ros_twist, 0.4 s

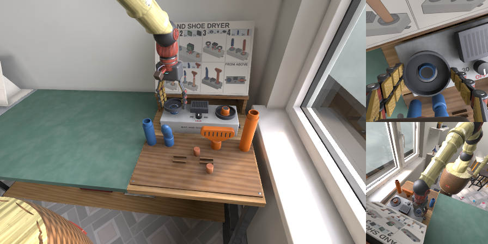R 719 -43 87, -1 -1 -100, 5 -100 1, 84. Base. Camera 182 -359 517, 67 34 -66, 42 -91 -5

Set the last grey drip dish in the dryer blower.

twist: {linear: {x: 0.001, y: 0.000, z: -0.023}, angular: {x: 0.00, y: 0.00, z: 0.00}}
gripper: {position: 0.078}
cmd_vel: {linear: {x: 0.000, y: 0.000}, angular: {z: 0.000}}
